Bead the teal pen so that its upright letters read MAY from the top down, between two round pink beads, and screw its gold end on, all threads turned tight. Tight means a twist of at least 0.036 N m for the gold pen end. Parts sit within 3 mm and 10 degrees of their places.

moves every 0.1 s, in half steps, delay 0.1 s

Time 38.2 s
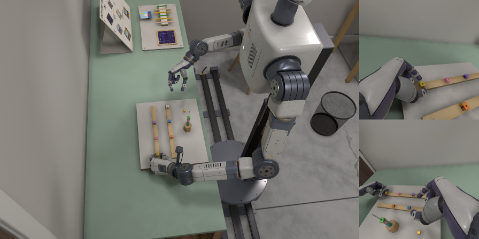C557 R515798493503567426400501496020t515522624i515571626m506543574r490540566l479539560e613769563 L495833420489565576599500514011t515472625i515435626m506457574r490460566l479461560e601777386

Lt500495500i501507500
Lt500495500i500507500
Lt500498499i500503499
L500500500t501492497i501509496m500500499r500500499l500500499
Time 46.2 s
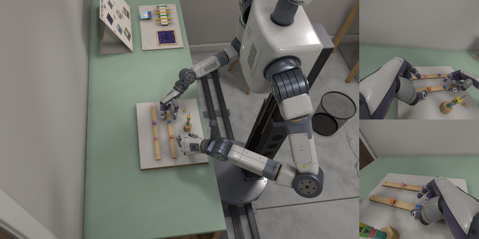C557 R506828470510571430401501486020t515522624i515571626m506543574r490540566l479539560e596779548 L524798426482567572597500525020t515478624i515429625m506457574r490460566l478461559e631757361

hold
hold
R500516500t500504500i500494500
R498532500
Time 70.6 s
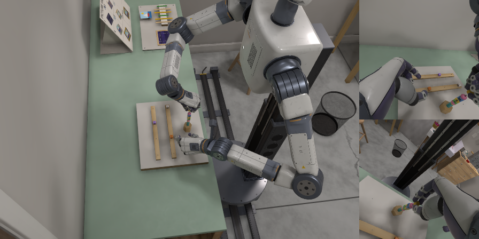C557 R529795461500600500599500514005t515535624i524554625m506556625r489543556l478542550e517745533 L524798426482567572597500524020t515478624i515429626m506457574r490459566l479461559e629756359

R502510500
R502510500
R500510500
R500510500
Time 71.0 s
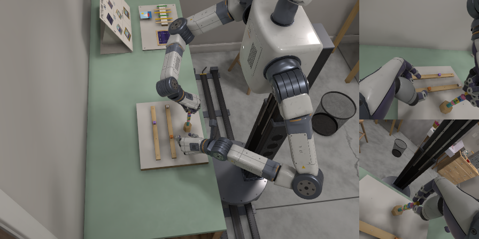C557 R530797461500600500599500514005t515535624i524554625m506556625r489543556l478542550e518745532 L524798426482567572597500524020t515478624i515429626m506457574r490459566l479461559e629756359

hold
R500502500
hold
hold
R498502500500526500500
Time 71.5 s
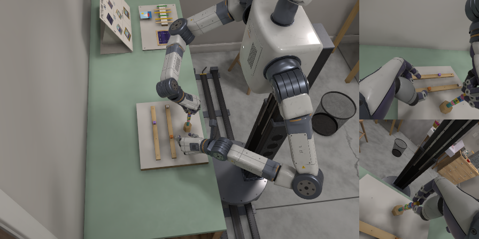C557 R530798461500600500599500514005t515535624i524554625m506555625r489543556l478542550e518746532 L524798426482567572597500524020t515478624i515429626m506457574r490459566l479461559e629756359

R499502502500556500500
R497502505500586500500t502510497i498495498m500494497
R499502506500602500500t502511497i498494498
R499502504500612500500t502513496m500493496
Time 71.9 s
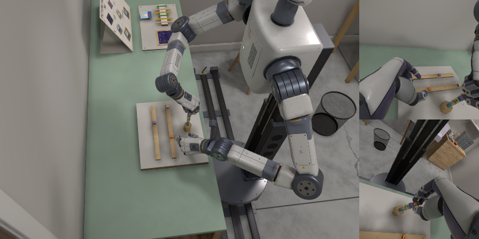C557 R530798461500600500598500479005t515535624i524553625m506555625r489543556l478542550e522749541 L524798426482567572597500524020t515478624i515429626m506457574r490459566l479461559e629756359

R499502502500616500500i498493498
R498502500500616500500
R500502500498614500500t503514496
R502502500499614502500
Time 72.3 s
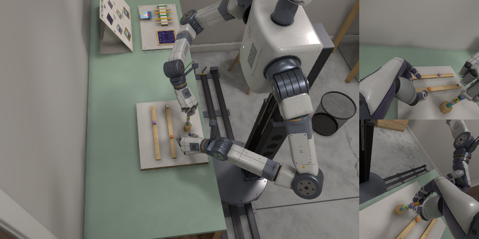C557 R529798461500600501559501420005t514535624i523553625m506555625r489543556l478542550e533753559 L524798426482567572597500524020t515478624i515429626m506457574r490459566l479461559e629756359

R502502501500616502500
R502502500500616500500
R500502500498616500500
R500502498500616502500
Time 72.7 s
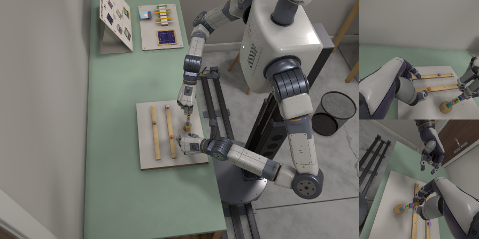C557 R529798461501600500471501404005t515535624i523553626m506555624r489543556l478542550e549762565 L524798426482567572597500524020t515478624i515429626m506457574r490459566l479461559e629756359

R500502500502616501500
R500502500502616501500
R500502500502616501500
R502502500502616501500
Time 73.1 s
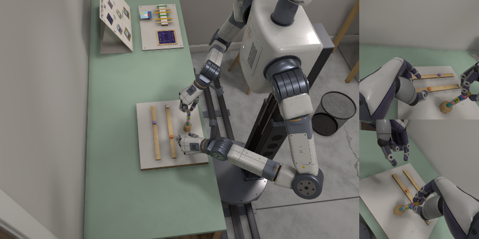C557 R529798461501600499415500447005t515535624i523553626m506555624r489543556l478542550e570777549 L524798426482567572597500524020t515478624i515429626m506457574r490459566l479461559e629756359

R502502500502608501500e559520375
R502502500504572499500
hold
hold
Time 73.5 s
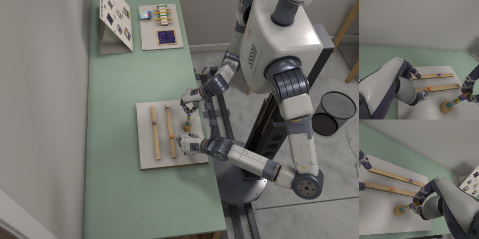C557 R529798461500600499403500525004t515535624i523553626m506555624r489543556l478542550e583782527 L524798426482567572597500524020t515478624i515429626m506457574r490459566l479461559e629756359

hold
R502502500500494500500t502510497i499495498m500495498
R501502498500482500500t501503499i500498499m500498499
R500502498500448500500t500499500i500501500m500501500
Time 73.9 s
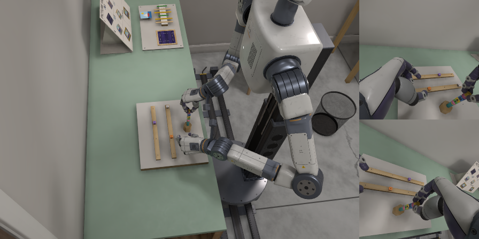C557 R529798462500600500403500526005t515535624i523553626m506555624r489543556l478542550e583782526 L524798427482567572597500524020t515478624i515429626m506457574r490459566l479461559e629756359

R500502500502412500500t500497500i500503500m500503500e454486599
R500502502500394500500t500496500i499505500m500505500
R499502502500390500500i500504500
R500500500498390500500i500503500e413448609
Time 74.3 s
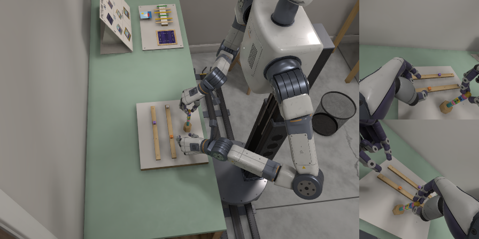C557 R529799461500600501404500474011t515532624i523556626m506558624r489543556l478542550e575779543 L524798426482567572597500524020t515478624i515429626m506457574r490459566l479461559e629756359

R502498500498390499500t500501500i500504500r500499504l500499503
R502498500500388498500m500501501
R498498500500388498500i500503500m500502501r500498507l501498506
R498498500498390499500l501499503
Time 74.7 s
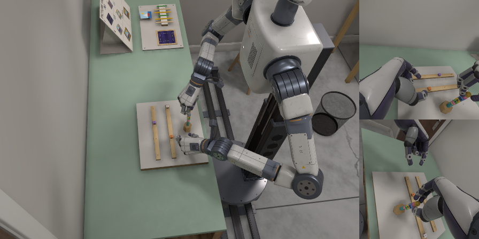C557 R530799461499600501451501413015t515531624i523561625m506561625r490542558l478541553e555767562 L524798426482567572597500524020t515478624i515429626m506457574r490459566l479461559e629756359

R498498500497390497500r500500504
R500498500497392497500r500500502l500500502e419448478
R498498499500390498500r500500502
R500498498500388498500r500500502
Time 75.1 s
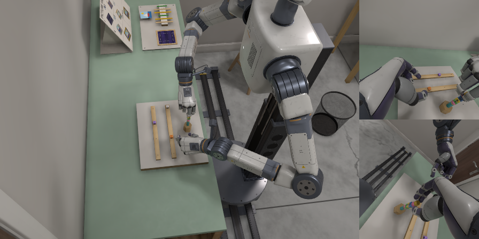C557 R529799462499600501527501404016t515531624i523562625m506562625r490541564l478540556e536754563 L524798427482567572597500524020t515478624i515429626m506457574r490459566l479461559e629756359

R500498498500388498500l500500502
R500498498500390498500r500500501
R501498498500390498500l501500501
R502498500500388498500
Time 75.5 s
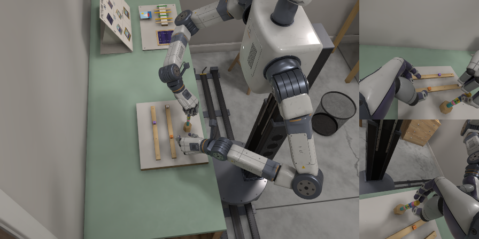C557 R529799461499600500587501451016t515531624i523562625m506562625r490541566l478540559e524748549 L524798426482567572597500524020t515478624i515429626m506457574r490459566l479461559e629756359

R502500500502390500500
R500500498502388500500e459454405
R500498498502396500500e459440415
R498498500502434500500
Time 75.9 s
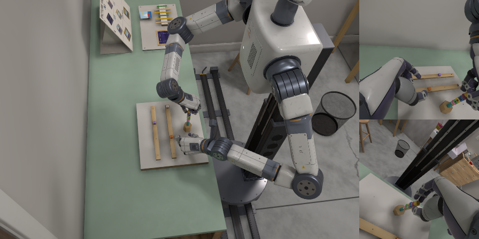C557 R530799461500600500596500528016t515531624i523562625m506562625r490541566l479540559e516742530 L524798426482567572597500524020t515478624i515429626m506457574r490459566l479461559e629756359

hold
R500500502500496500500
hold
Rt500506500i500495500m500495500
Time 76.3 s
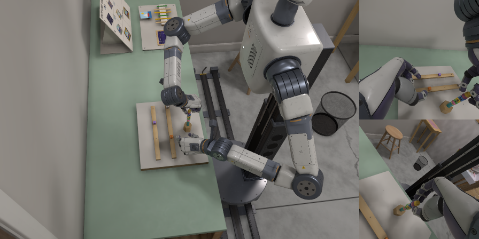C557 R529798461500600500584500555016t515531624i523562625m506562625r490541566l479540559e513737523 L524798426482567572597500524020t515478624i515429626m506457574r490459566l479461559e629756359

R502500500500496500500
R502500501500494500500i500494500m500495500
R502500501500498500500t500505500i500494500m500494500
R500500502500510500500t500500499i500494500m500499500
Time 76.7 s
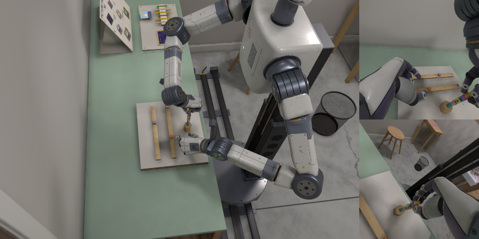C557 R529798462500600500583500556008t515535625i523558626m506558626r490541566l479540559e513737523 L524798426482567572597500524020t515478624i515429626m506457574r490459566l479461559e629756359

R498500500500532500500t501505498i500498499m500498498
R498500499500556500500t501512496i499497498m500496497r500500498l500500499e505508540
R500500498500584500500t502516495i499497497m500494497r500500497l500500497
R500500498500604500500t501512496i499496498m500495498
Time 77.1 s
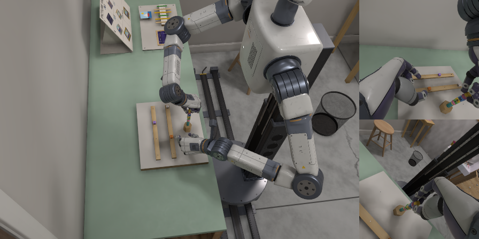C557 R529798462500600500590500544006t515535625i524555626m506557625r490541566l479540559e513738527 L524798426482567572597500524020t515478624i515429626m506457574r490459566l479461559e629756359

R500500502500612498500t501512496i499494498m500494497r500500497
R500500502498616500500t501513496i498493498m500493497r500500497l501501498e535518605
R500500502498616500500l501501498
R500500500498616500500r500500497l501501498
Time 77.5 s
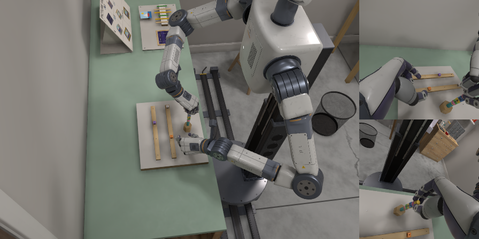C557 R529798461500600501592500462004t515537624i524556625m506557625r490541562l479540556e519743546 L524798426482567572597500524020t515478624i515429626m506457574r490459566l479461559e629756359

R500500500498616500500t502514495l500500498
R502500500498612500500i499493497r500501497l500500498e566532569
R502500500498608500500e581554549
R502500500500610500500r500501498l500501498
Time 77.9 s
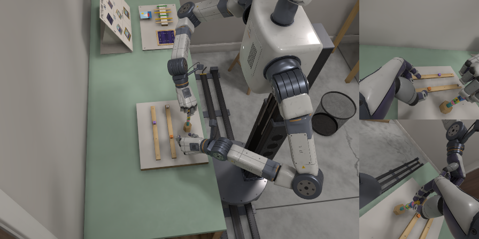C557 R529799461500600501535500406004t515537624i524556625m507557625r490541559l479541553e530747563 L524798426482567572597500524020t515478624i515429626m506457574r490459566l479461559e629756359

R502500500500614502500
R500500498500614502500e597580477
R500500498500616502500r500501499
R500500500500618502500
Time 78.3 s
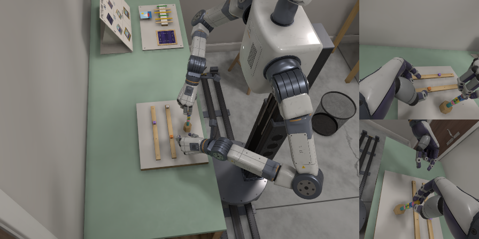C557 R529799461501600500457501410004t515537624i524556625m507557625r490542557l478541551e548761565 L524798426482567572597500524020t515478624i515429626m506457574r490459566l479461559e629756359

R500500500501618504500
R500500498502618501500e582564384
R500500498502618501500
R500500500502612501500
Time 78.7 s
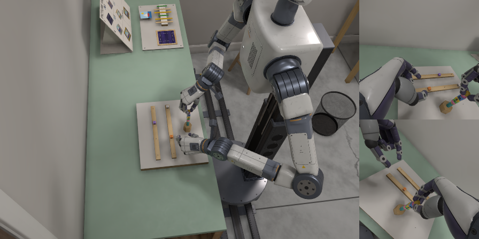C557 R529799461501600499408500462004t515538624i524556625m507557625r490542556l478542551e568777547 L524798426482567572597500524020t515478624i515429626m506457574r490459566l479461559e629756359

R502500500504578501500e536516409
R502498500504534501500
R500500502502508500500
hold
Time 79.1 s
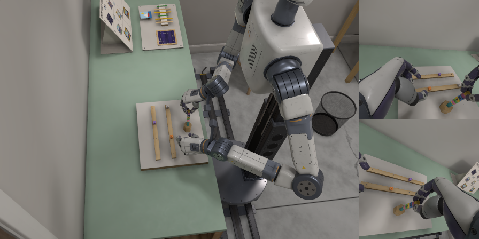C557 R529799461500600500404500527004t515538624i524556625m507557625r490542556l478542551e576781529 L524798426482567572597500524020t515478624i515429626m506457574r490459566l479461559e629756359

R500500500500500500500t501511496i498494498m499494497r500501499
R500500498500496500500t500505499i499498499m500497499
R500500498500488500500t500499500i500501500m500501500r500499500
R500500500500456500500t500497500i500503500m500503500r500499500
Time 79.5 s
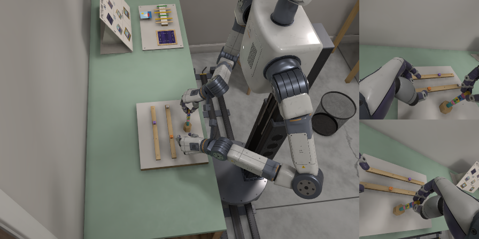C557 R529799461500600500403500526005t515537624i524556625m506557625r490543556l478542551e576781529 L524798426482567572597500524020t515478624i515429626m506457574r490459566l479461559e629756359

R500500502500418500500t500496500i500505500m500505500e458482592
R499500502500396500500
R499500502500390500500
R500500500498390500500t500499500r500498503l500499504e421440609
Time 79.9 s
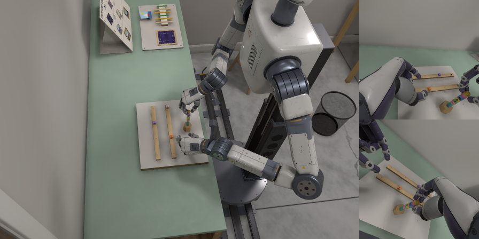C557 R529799461500600501403500477013t515533625i524561625m506561625r490542556l478542551e568778544 L524798426482567572597500524020t515478624i515429626m506457574r490459566l479461559e629756359

R502498500498390499500t500499500r500499506l500499503
R500498500498390499500r500499505l501498506
R500498500498390499500l500500503
R499498502498390499500r500500502l500500503
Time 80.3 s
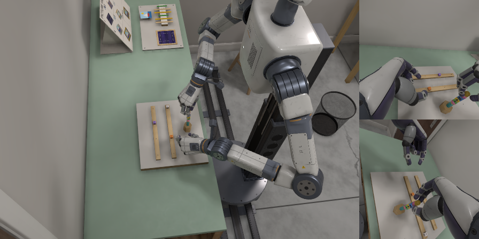C557 R530799461500600501448501415015t515532624i524562625m506562625r490541561l478540555e551764563 L524798426482567572597500524020t515478624i515429626m506457574r490459566l479461559e629756359

R498498500500390498500r500500502l500500502
R498500499500390498500
R498498499498390499500r500500502
R498498499497390497500r500500502l500500501e441472440
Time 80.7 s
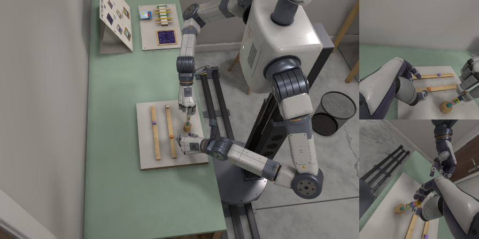C557 R530799462499600501523502403015t515532625i524562625m506562625r490540563l478540558e532749565 L524798427482567572597500524020t515478624i515429626m506457574r490459566l479461559e629756359

R500498498500390498500r500500502
R501498498500390498500
R500498500500388498500l501499501
R500500498502390500500r500500501
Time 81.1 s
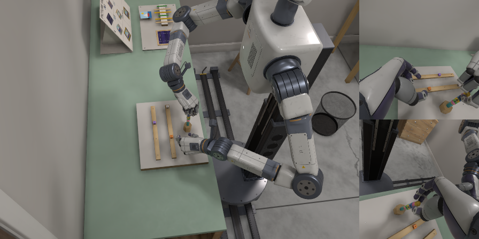C557 R529799461499600500585500448015t515532625i524562625m506562625r490540565l478540559e521744550 L524798426482567572597500524020t515478624i515429626m506457574r490459566l479461559e629756359

R500500498502390500500
R500500500502390500500
R500498500502392500500e478472409
R500498500502424500500
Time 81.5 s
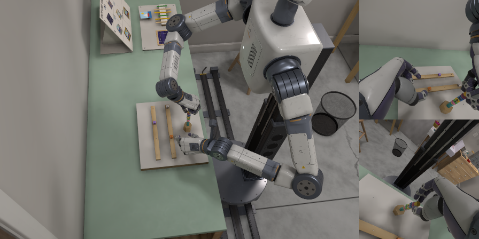C557 R529799461500600500599500514015t515532625i524562625m506562625r490540566l479539560e515740531 L524798426482567572597500524020t515478624i515429626m506457574r490459566l479461559e629756359

hold
R500500500500492500500
hold
hold
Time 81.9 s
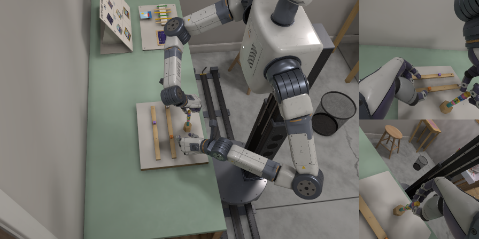C557 R529798461500600500584500555015t515532625i524562625m506562625r490540566l479539560e513738523 L524798426482567572597500524020t515478624i515429626m506457574r490459566l479461559e629756359

R502500500500498502500t500504500i500497500m500496500e495492495
R502500500500494502500t500505500i500495500m500495500e492484492
R502498500500498500500t500505500m500495500e491482496
R500498500500510498500t500505500i500495500m500494500e493486504
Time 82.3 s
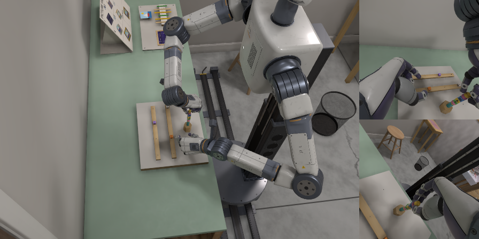C557 R530799461499600500582501557010t515534625i524560625m506559626r490540566l479539560e512736522 L524798426482567572597500524020t515478624i515429626m506457574r490459566l479461559e629756359

R498500500500532500500t500500499i500495500m500499499
R497500503500556500500i500495500
R499502502500584500500t500505498i499499499m500496498
R500502502500604500500t501512497i499498498m499494498r500500498l500500498
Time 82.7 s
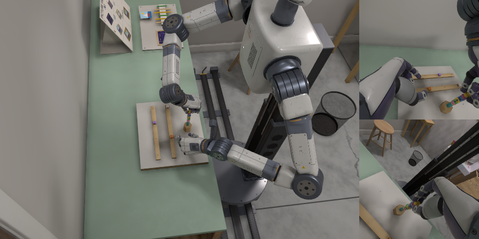C557 R529798461500600500593500538008t515534625i524555626m507558626r490540566l479539560e512735527 L524798426482567572597500524020t515478624i515429626m506457574r490459566l479461559e629756359

R500500502500612500500t502517496i499497498m499492498r500500497
R500500502498614500500t502518495i499494498m499492497l501500497
R500500500498616500500i498493498r500500497
R500500500498614500500t501515495i498492497m500491496r500500497l501501497
